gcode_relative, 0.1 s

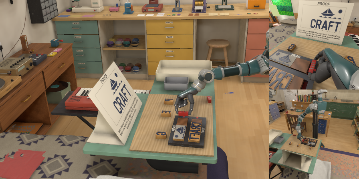R 324 -487 918, 38 37 -84, 68 -73 -1, 29, tips 15 17 124, 15 77 125, 6 45 63, -10 42 56, -22 42 51. Base. Camera 1283 646 1762, -46 -78 -43, -84 53 -6

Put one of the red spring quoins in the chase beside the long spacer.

G91 G1 X1.0 Y0.9 Z-1.9 A0.0 B0.0 C0.0 S13.5
